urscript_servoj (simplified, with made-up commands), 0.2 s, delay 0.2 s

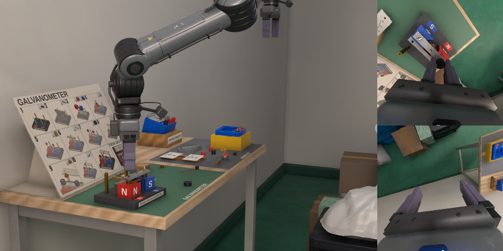R joints -30 108 15 103 -70 11 112, 392 -526 427, 0 0 -100, 0 100 0, 94. L joints 3 50 3 47 -64 -33 79, 308 647 108, 0 0 -100, -64 77 0, 23. Torso joints 728. Base. Camera -483 1720 452, 49 -85 -18, -87 -50 1
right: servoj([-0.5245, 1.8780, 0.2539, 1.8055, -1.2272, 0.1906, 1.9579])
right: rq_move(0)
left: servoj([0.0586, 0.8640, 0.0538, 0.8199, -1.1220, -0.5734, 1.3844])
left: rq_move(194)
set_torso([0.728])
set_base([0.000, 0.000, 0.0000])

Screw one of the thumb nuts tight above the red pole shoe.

left: servoj([0.0597, 0.8638, 0.0511, 0.8180, -1.1156, -0.5726, 1.3778])
left: rq_move(255)
set_base([0.000, 0.000, -0.0001])
